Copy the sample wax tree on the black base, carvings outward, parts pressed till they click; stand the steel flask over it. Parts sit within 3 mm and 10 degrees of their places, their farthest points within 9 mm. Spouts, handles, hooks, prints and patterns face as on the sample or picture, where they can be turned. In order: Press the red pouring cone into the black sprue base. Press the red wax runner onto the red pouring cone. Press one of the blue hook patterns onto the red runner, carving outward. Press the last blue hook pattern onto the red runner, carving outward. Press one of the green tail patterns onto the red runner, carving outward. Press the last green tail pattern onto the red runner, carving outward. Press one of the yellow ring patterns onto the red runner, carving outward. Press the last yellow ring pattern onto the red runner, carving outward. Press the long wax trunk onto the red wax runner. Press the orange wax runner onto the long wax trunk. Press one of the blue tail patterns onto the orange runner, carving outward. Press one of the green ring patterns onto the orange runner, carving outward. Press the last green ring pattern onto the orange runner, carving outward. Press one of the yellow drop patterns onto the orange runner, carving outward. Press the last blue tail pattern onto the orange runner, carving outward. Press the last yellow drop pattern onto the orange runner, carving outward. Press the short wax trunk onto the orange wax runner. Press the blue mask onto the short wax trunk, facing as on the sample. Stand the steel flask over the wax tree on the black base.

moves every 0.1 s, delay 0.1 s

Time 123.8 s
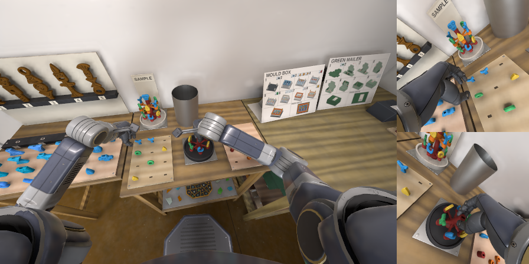C551 R499625344499600501481499598009t515535624i525558625m505560624r490543556l478542551e574608304 L424622337500600501519501402025t515473624i524433625m506433625r490460566l478460559e386605254 E497552

R501499499t501509498i499496499m500496499
R501498499t500499500i500501500m500501500
Rt500498500i500502500m500502500
Rt500498500i500503500m500503500 L501498498500500500500
Rt500497500i500504500m500504500
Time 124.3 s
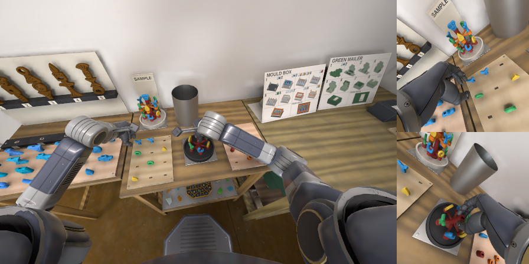C551 R499625343500600500481500598014t515532625i525560625m505562625r490543556l478542551e574608304 L424622337500600500519500402025t515473624i524433625m506433625r490460566l478460559e386605253 E497552

Rt500493500i500509500m500508500r500498504l501498503
Ri499507500l500499503
Ri499504500m501502501r500498507l500499504
Rr500500504
Rr500500504
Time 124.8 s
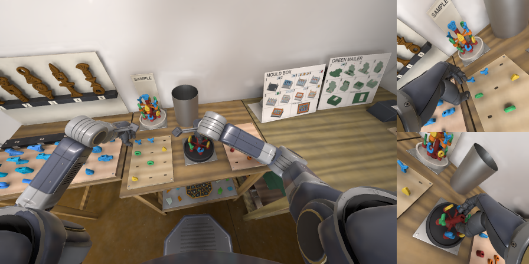C551 R499625343500600500481500598029t514525625i524568625m506569625r490541562l478541555e574608304 L424622337500600500519500402025t515473624i524433625m506433625r490460566l478460559e386604253 E497552

R501498499l500500502
R501494499r500500502
R503489499r500500502
R514487497l501499502e510494500
R529488496r500499501
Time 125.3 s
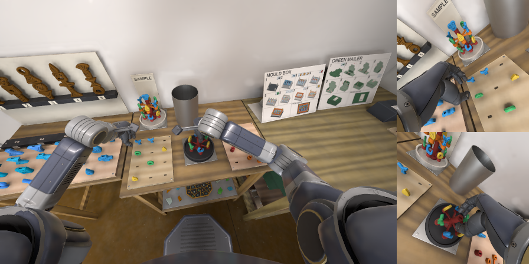C551 R500622342500600500481500598028t514525625i524568625m506568626r490541566l478540558e574607305 L424622337500600500519500402025t515473624i524433625m506433625r490460566l478460559e386604253 E497552

R541496495
R548504494t501498500i500503500m500503500
R551509493e535513459
R550510493e532511455
R549510494t500499500e526511452
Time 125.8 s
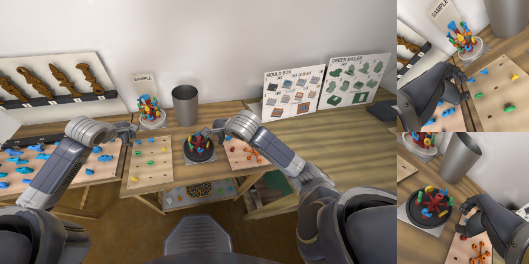C551 R523622340500600500481500598033t515523625i524571625m506571626r490540566l479539559e589610291 L424622337500600500519500402025t515473624i524433625m506433625r490460566l478460559e386604253 E497552

R549510494e521510450 L500500499
R550511494e516508450
R550511494e512506451
R549511494e508504453
R548512494e504502457
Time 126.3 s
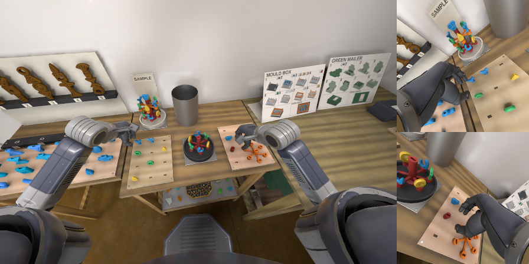C551 R547628338500600500480500598033t515523625i524571625m506571626r490540566l479539559e600616264 L424622337500600500519500402025t515473624i524433625m506433625r490460566l478460559e386605253 E497552

R543514495e500502463
R536516495e497502470
R522519497e494504478
R509520498e492506486
R502516499e493505492
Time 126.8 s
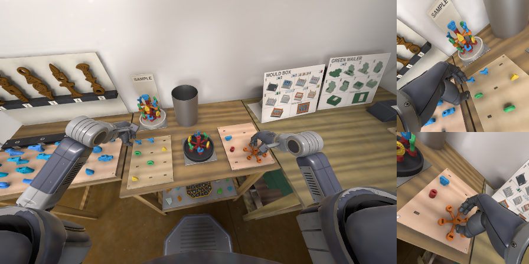C551 R568638336500600500481500598033t515523625i524571625m506571626r490540566l479539559e600617245 L424622337500600500519500402025t515473624i524433625m506433625r490460566l478460559e386605253 E497552

R501510499e496503496
Re498502498
hold
hold
Rt500506500i500495500m500494500
hold
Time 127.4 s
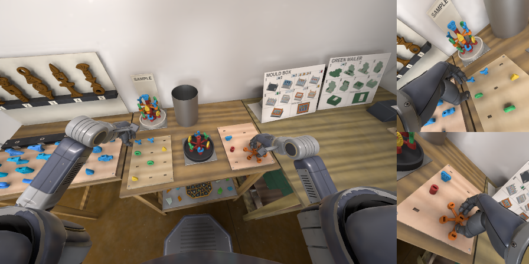C551 R568641336500600500481500598033t515523625i524571625m506571626r490540566l479539559e597619242 L424622337500600500519500402025t515473624i524433625m506433625r490460566l478460559e386605253 E497552

Rt500506500i500494500m500494500
Rt500505500i500494500m500494500
R500500499t500504500i500494500m500494500
Rt500504500i500494500m500494500
Rt499500500i499494500m500499500
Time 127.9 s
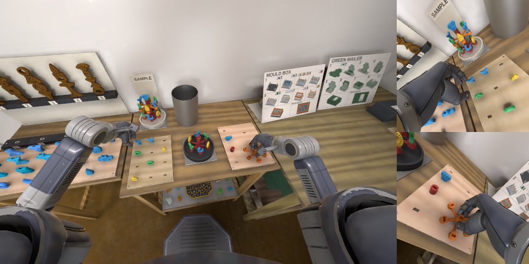C551 R568641336500600500481500598015t515531625i524562626m506561626r490540566l479539559e597619242 L424622337500600500519500402025t515473624i524433625m506433625r490460566l478460559e386605253 E497552

Rt500504499i499498500m500498499
Rt501510497i499497498m500496497r500500498l500500499
Rt501513496i499497498m500494497r500500497l500500497
Ri499496498r500500497l501500497
Ri499495498r500500497
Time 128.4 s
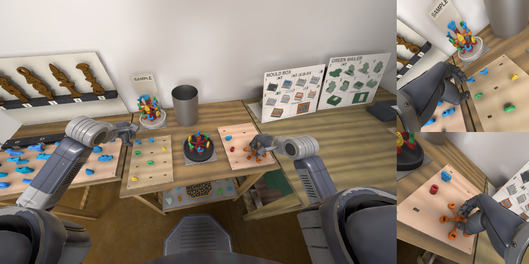C551 R568641336500600500481500598013t515532624i524560625m507560625r490540564l479539557e597619242 L424622337500600500519500402025t515473624i524433625m506433625r490460566l478460559e386605253 E497552

R500496499r500500497l501501498
R500490499r500500497l500500498
R493481500
R482474501t500510497i499495499r500500497l500500498
R469472502
